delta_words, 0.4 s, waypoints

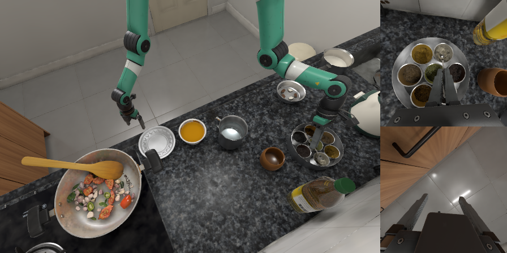R -346 897 515, -2 100 -3, -96 -1 29, 80. L 451 717 302, 1 90 -44, -84 -23 -49, 6. Base. Camera 1595, -5 87 49, 100 5 0

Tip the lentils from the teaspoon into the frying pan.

R tipaway 0 L left 4 up 10 away 11 tipnear 12 cw 8 tipright 16 close 6
